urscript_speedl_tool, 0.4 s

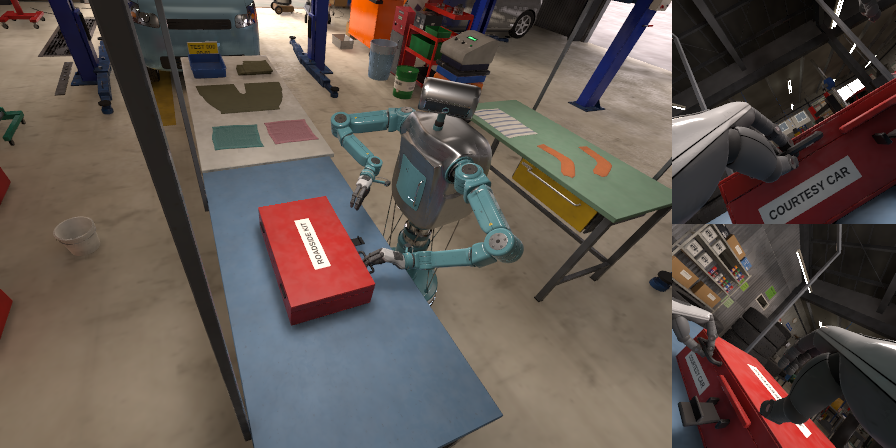R 161 844 1007, -30 70 -65, -29 -71 -64, 50, tips 15 14 124, 21 79 125, 4 79 125. L 198 933 790, -82 57 -1, 56 81 21, 0, tips 16 -42 123, 23 -52 126, 4 -44 123. Base. Camera 1030, 6 68 73, 100 -9 0

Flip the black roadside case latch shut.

speedl(in_tool([0.061, -0.080, 0.144, -0.14, -0.10, 0.10]), a=5) # right
rq_move(121) # right
set_thumb([0.000, 0.000, 0.000]) # right
set_index([0.000, 0.000, 0.000]) # right
set_middle([0.000, 0.000, 0.000]) # right
speedl(in_tool([0.000, 0.000, 0.000, 0.00, 0.00, 0.00]), a=5) # left
rq_move(255) # left
set_thumb([0.000, 0.000, 0.000]) # left
set_index([0.000, 0.000, 0.000]) # left
set_middle([0.000, 0.000, 0.000]) # left
set_base([0.000, 0.000, 0.000])
